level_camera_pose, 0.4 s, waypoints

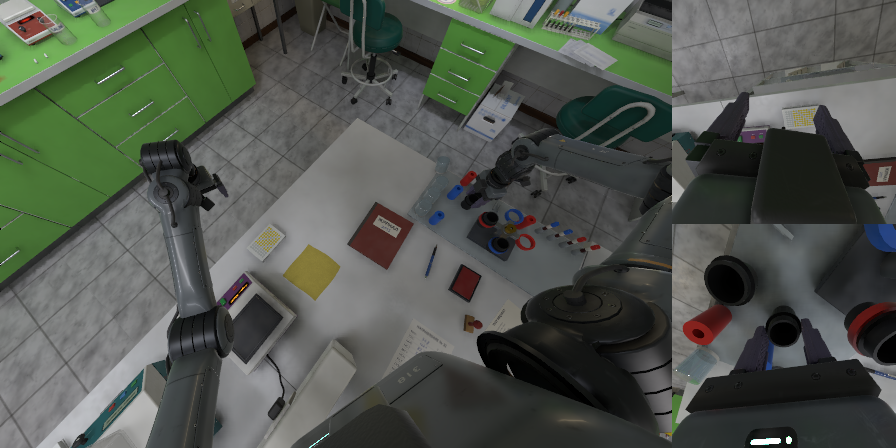R 517 748 392, 0 100 0, 10 0 -99, 47. L -379 586 304, -16 99 7, 84 10 53, 94. Camera 814, 0 93 36, 100 0 0
R629687348500600500510500401047 L405646326484599507584510553094

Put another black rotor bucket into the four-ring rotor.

R629687348500600500510500400032
